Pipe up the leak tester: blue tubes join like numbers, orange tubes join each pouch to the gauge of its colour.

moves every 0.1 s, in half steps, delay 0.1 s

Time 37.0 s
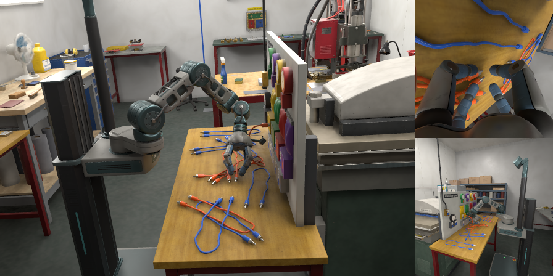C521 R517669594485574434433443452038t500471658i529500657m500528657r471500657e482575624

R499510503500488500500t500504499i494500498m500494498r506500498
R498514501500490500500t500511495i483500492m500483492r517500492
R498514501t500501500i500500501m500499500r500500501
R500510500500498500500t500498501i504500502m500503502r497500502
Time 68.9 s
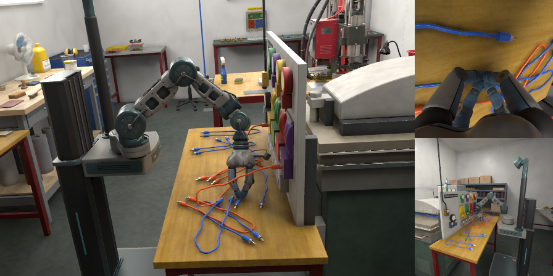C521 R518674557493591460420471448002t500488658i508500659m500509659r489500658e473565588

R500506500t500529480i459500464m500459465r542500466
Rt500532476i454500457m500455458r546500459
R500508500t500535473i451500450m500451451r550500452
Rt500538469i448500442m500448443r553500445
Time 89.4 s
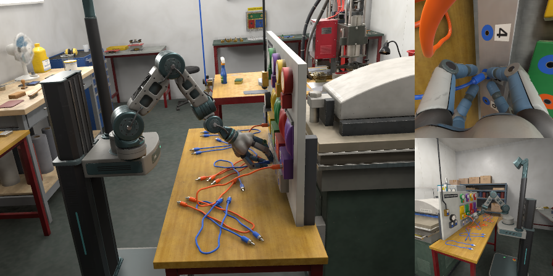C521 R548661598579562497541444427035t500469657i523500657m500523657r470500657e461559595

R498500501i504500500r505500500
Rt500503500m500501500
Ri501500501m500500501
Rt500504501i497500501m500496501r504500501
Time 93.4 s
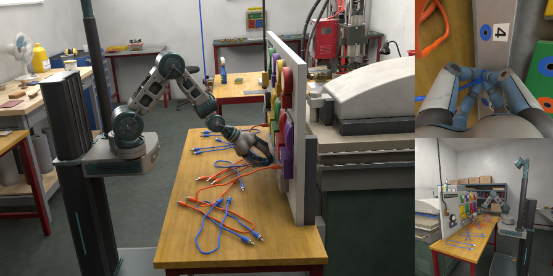C521 R549661598577563497542445427009t500480655i508500657m500507657r483500655e463559594

R521504500
R506504500
R500502500
R494502502
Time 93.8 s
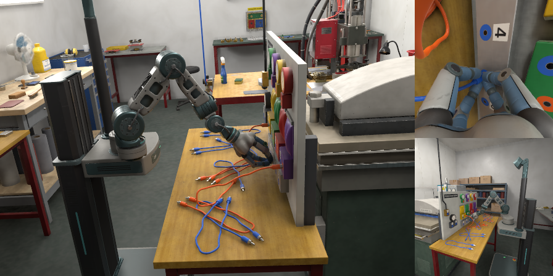C521 R549661598578562497541445427009t500480655i508500657m500507657r483500655e462559595

R494502502
hold
hold
R500500500500500500500
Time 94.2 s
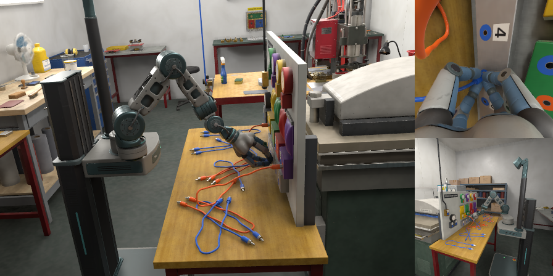C521 R549661598579561497540444427009t500480655i508500657m500507657r483500655e462559595

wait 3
Rt500524486i464500470m500463469r535500475
Rt500504498i493500496m500493496r507500497
Rt500498500i502500500m500502500r498500500
R498500501t500497500i504500500m500504500r497500500
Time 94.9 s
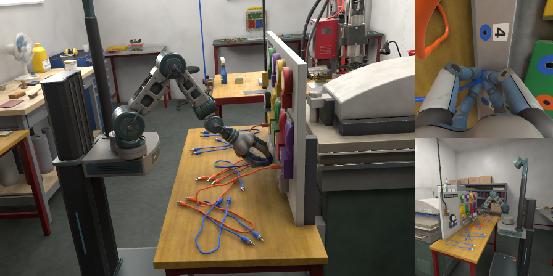C521 R549661598579561496540444427011t500478656i510500657m500509658r481500656e462559595

Ri503500499m500503499r498500499
hold
R494500500t500494500i511500500m500511500r494500500
R479498500499500503500t500491501i514500500m500516500r492500501
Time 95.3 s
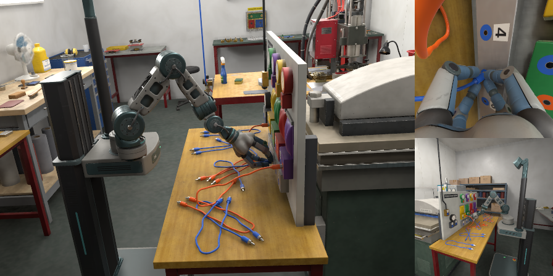C521 R549661598579561496540444427018t500476656i514500657m500512657r478500656e462559595

R459496502499498503500r491500501
R436494503497494505500t500499501r498500501
R417492503495492506500t500496501i510500501m500510500r494500501
R401492504496490508500t500498500e432468490
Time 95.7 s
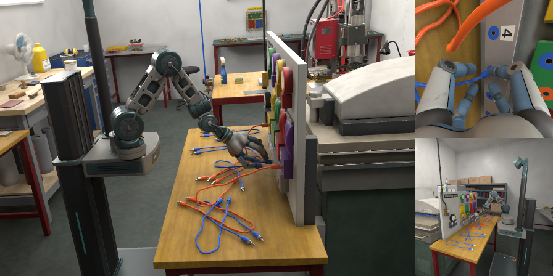C521 R538660598577563498544444429040t500468657i527500657m500527657r471500657e454554595

R390492505496488508500e414476485
R384494505495488510500i503500500e403478484
R385494513493484511500e397480486
R392494531492480513500e399480492
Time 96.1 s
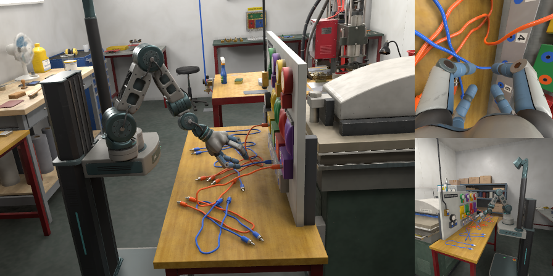C521 R518659599574567501551444435049t500466657i534500658m500534658r466500658e440551592

R401494552492476515500e407482497
R419494575491470518500e425484502
R437496593491464519500e451486505
R455496604493462519500
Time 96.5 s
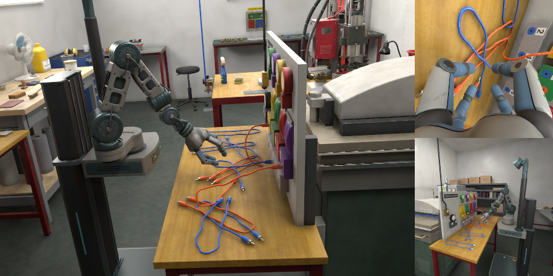C521 R497658609567574508566446448050t500466657i534500658m500534658r466500658e421547592

R470496612493462517500
R484494616495460516500
R490496616496460514500
R498496614498462513500
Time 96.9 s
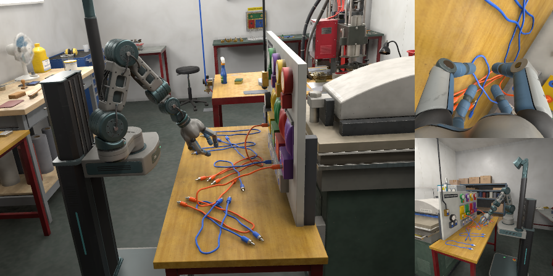C521 R489657632553582521584453472050t500466657i534500658m500534658r466500658e420545594

R505496616499462511500e565502526
R511496616501460510500e577502533
R517500614503458510500
R522500612506456506500
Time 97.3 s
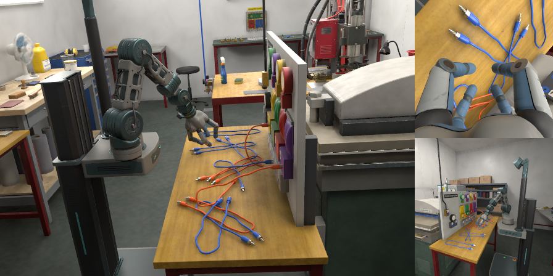C521 R489657657538587532592460498050t500466657i534500658m500534658r466500658e433546600

R530500610508454506500
R543502606510450505500
R556502598513446502500
R568504584517446501500
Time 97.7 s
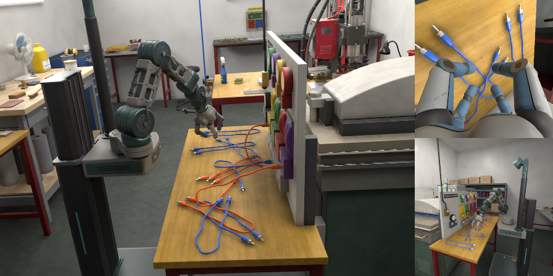C521 R495657681520586546589465527050t500466657i534500658m500534658r466500658e449551610

R577508566521450500500
R581510546520454498500
R578508528520462496500
R569508514518470497500e575564498
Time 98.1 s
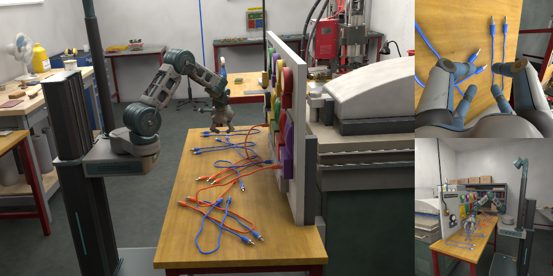C521 R509658696500580560574460554050t500466657i535500658m500534658r466500658e471562617

R556508506516478497500
R542506500511484496500
R527502498508490498500
R510500499
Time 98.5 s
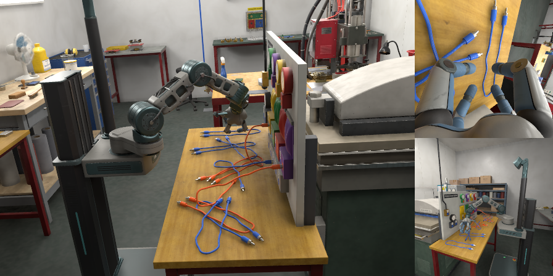C521 R521659698490574567563452562050t500466657i535500658m500534658r466500658e485574617

R502500499
hold
hold
hold
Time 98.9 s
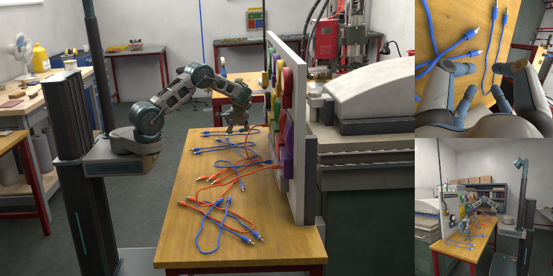C521 R522659698489572568561451562050t500466657i535500658m500534658r466500658e486575617

hold
R502498499
hold
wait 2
R488502508500496500500t500504501i494500500m500495500r506500500
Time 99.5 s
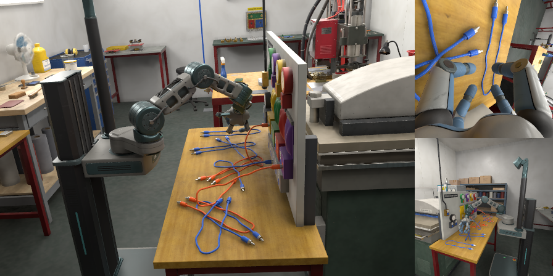C521 R523659698489572568561451562050t500466657i535500658m500534658r466500658e486575617

R476504516500492500500
R462508526498488501500t500504500m500495500
R454514529498486501500i498500499m500498499r502500499
R460528525498486501500t500508497i488500496m500488496r512500496
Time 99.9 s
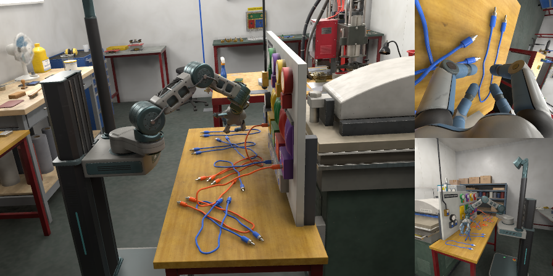C521 R517660702485573567557452566041t500469658i529500658m500530658r471500658e486575619

R474542517500490500500t500503500i498500500m500498500r501500500
R488548508t500507498i489500496m500489496r511500496
R496544501t500497501i503500501m500503501r497500501
R500532500t500498501i504500501m500504501r496500501
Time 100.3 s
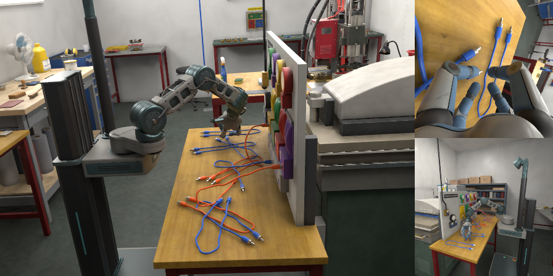C521 R512669705481573566553452570028t500475656i522500655m500522655r478500655e487579624

R502522499
R502510499
R499504498t500504500i497500501m500498501r503500501
R500504500t500504501
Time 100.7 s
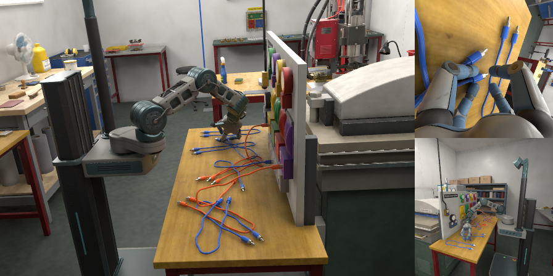C521 R512673705481573566553452569035t500473657i527500657m500527657r473500657e488582625

R500504500t500504500
R500506500t500505500i495500500m500496500r505500500
R500508500t500501500i495500500m500495500r501500500
Rt500499500i495500500r499500500
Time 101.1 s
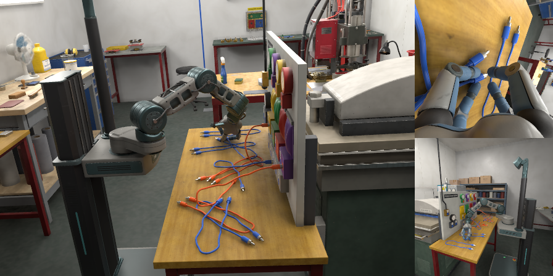C521 R512673705481573566553452569026t500478657i522500658m500523657r478500657e488582625

Ri495500500m500495500
Ri495500500m500495500
Ri495500500m500495500
Ri495500500m500495500
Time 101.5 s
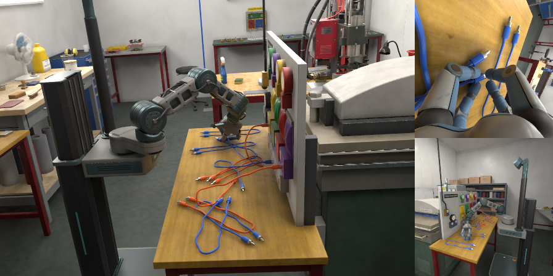C521 R512673705481573566553451569021t500478657i516500658m500518657r478500657e488582625

Ri495500500m500495500
R500504500i495500500m500495500
Ri494500500m500495500
R500502500i494500500m500495500
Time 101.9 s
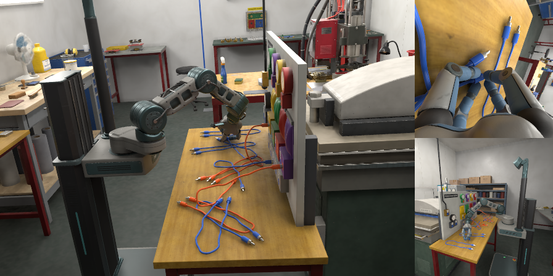C521 R512673705481573566553452569016t500478657i511500658m500513658r478500657e488582625

Ri493500500m500494500
Ri492500499m500493499
Ri492500498m500492499
Rm500490498
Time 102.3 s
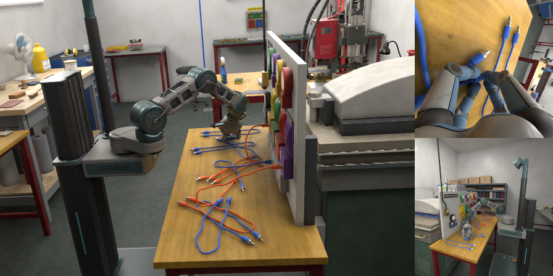C521 R512673705481573566553452569015t500478657i509500660m500512660r478500657e488582625

Rt500507498i482500490m500483491r511500496
R500500500t500523488i459500468m500460469r534500479
R500484500500502500500t500535475i444500441m500446442r550500458
R502464499500506500500t500536472i443500435m500445437r550500453
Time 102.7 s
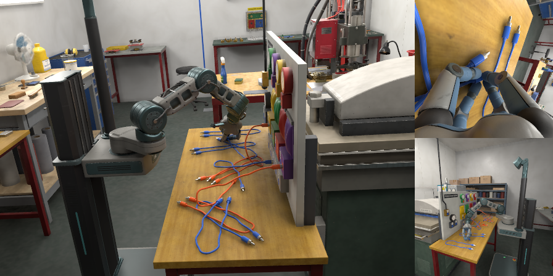C521 R512673705481573565554452569009t500481656i507500660m500509660r481500656e488582625

R506442492499518498500t500530479i448500446m500449448r545500462
R510432484499532498500t500524485i453500456m500454457r537500471
R512440479501544497500t500526483i451500452m500452453r539500468e437442467
R516460476504552499500t500529479i447500444m500448445r543500461e434452468
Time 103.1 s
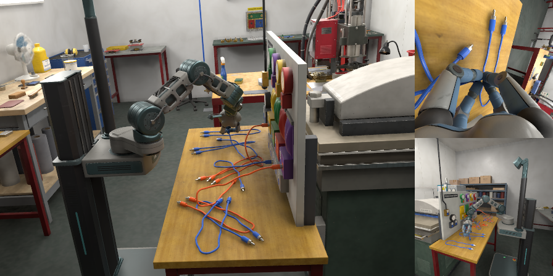C521 R514661703493573568564451559007t500484654i506500660m500509660r483500655e482573621

R518472476504556499500t500532476i445500436m500446438r547500455
R518478478504556499500t500533474i444500432m500445434r548500452
R516480478504556499500
R516480478504556499500
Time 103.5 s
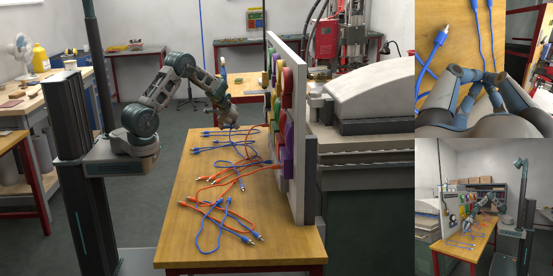C521 R518656698521571567581449528006t500484654i506500659m500509660r484500655e469563616

R518478478502556499500
R519480480500556500500
R519480480498556501500
R519478481497556499500
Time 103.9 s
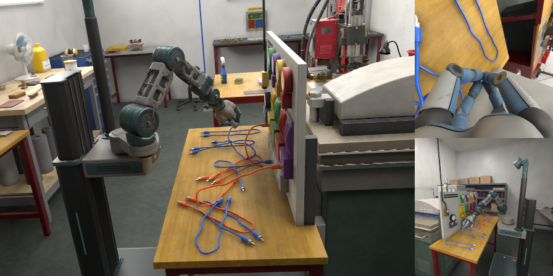C521 R523651693546570554586449493006t500484654i506500659m500509660r484500655e458557617

R519478481500558500500e467500529
R519480481501558502500
R519480480499558503500
R524480482499556503500
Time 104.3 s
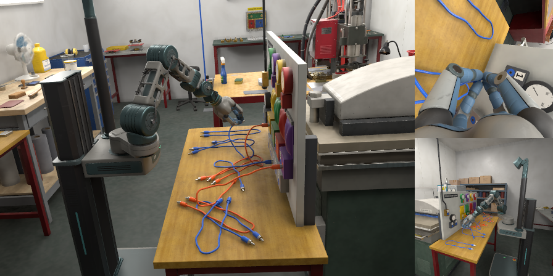C521 R528647688564570532576450459006t500484654i506500659m500509660r484500655e452556622

R536482482498556501500
R548486481497554499500
R560496485499542498500
R564504491499526498500
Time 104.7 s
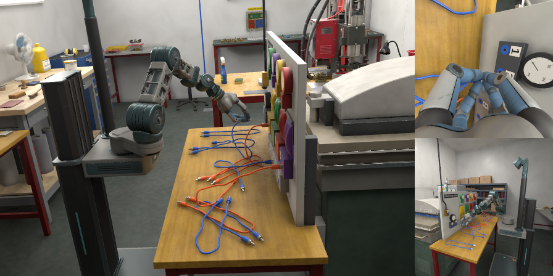C521 R536643683571570506555450433006t500484654i506500659m500509660r484500655e454559632

R555506494499512498500
R537506497500504500500
R518504498500502500500t500532476i445500437m500446438r546500455
Rt500528481i449500447m500449448r542500464
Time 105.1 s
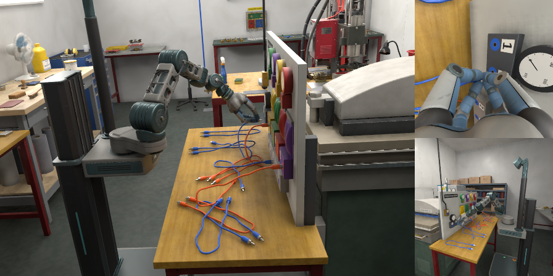C521 R546644682571570499549450429006t500484654i506500659m500509660r484500655e460564637

Rt500524485i453500456m500454457r537500471
hold
hold
R502496499500496500500
R506492498501494502500
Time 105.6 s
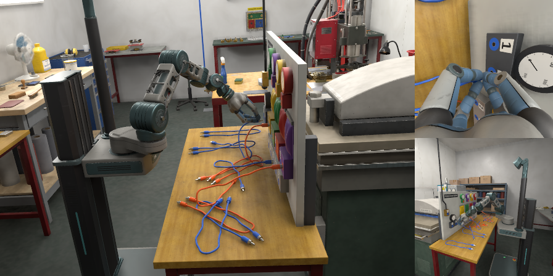C521 R547644682572570499549449429007t500484654i506500660m500509660r483500655e461564638

R510492497501494502500
R512496498
R511500501
R510500499
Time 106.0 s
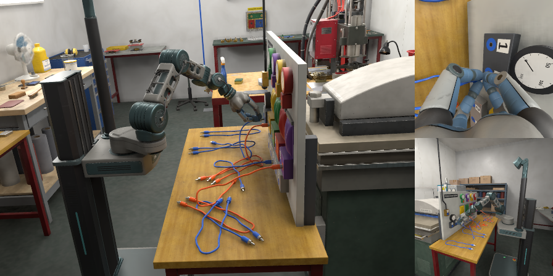C521 R549643681571570502551450430007t500484654i506500660m500509660r483500655e462563636

R510498499
R510498499
R515498500t500527481i449500448m500450449r541500465
R516498499t500531477i446500440m500447441r545500458
